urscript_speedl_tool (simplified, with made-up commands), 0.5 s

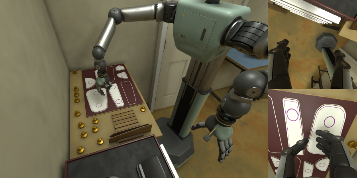R -203 730 771, 1 100 0, -87 1 -49, 21, tips 0 -20 145, 23 18 147, 0 18 147, -23 18 146. L 320 560 294, 1 100 0, -55 0 83, 126, tips 0 76 145, 23 -74 147, 0 -74 147, -23 -74 147. Base. Camera 1676, 1 67 74, 100 -2 0

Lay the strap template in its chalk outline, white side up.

right: speedl(in_tool([0.276, -0.002, -0.015, -0.56, 0.20, -1.27]), a=5)
right: rq_move(232)
right: set_thumb([0.000, 0.009, -0.003])
right: set_index([0.000, -0.007, -0.001])
right: set_middle([0.000, -0.007, -0.001])
right: set_ring([0.000, -0.005, -0.001])
left: speedl(in_tool([0.001, -0.002, 0.001, 0.00, 0.00, 0.00]), a=5)
left: rq_move(0)
left: set_thumb([0.000, 0.000, 0.000])
left: set_index([0.000, 0.000, 0.000])
left: set_middle([0.000, 0.000, 0.000])
left: set_ring([0.000, 0.000, 0.000])
set_base([0.000, 0.000, 0.000])
